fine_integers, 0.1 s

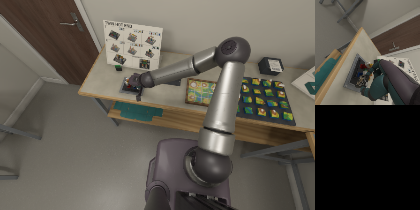R 488 359 97, 37 -6 -93, 24 97 3, 21, tips 15 23 124, 15 72 125, 7 45 62, -10 42 56, -22 42 51. Base. Camera 6 164 791, 46 6 -88, 14 -99 0
48763,35912,9681,3442,27370,-226,2085,1517,2254,12411,1513,7173,12496,655,4505,6235,-978,4226,5614,-2218,4216,5074,0,0,0

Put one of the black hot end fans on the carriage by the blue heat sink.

49297,39536,8075,1184,27592,316,532,1616,4224,11917,1761,5193,11997,657,4428,6285,-986,4242,5602,-2189,4219,5064,1,10,0
